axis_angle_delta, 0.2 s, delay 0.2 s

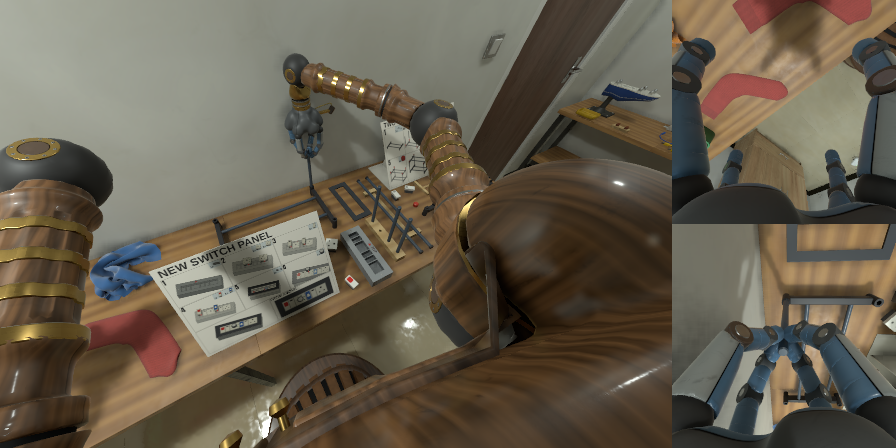R 807 -351 1023, 3 -3 -100, -66 75 -4, 6, tips 0 -13 178, 13 -1 178, 0 12 177, -13 0 178. L 471 565 1132, 0 0 -100, 0 -100 0, 195, tips 0 110 179, 110 0 179, 0 -110 179, -110 0 179. Base. Head -32 51. Camera 102 -41 1537, 53 -33 -78, -53 -85 0

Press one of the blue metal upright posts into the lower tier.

right position: 0.0 0.0 -1.0; rotation: 0.17 0.99 0.00 0.1; gripper: 0.0; thumb: 0.0 2.4 -1.6; index: -3.3 0.0 -2.5; middle: 0.0 -3.2 -2.4; ring: 3.4 -0.1 -2.6
left position: 0.0 0.0 0.0
base: 0.0 0.0 0.0
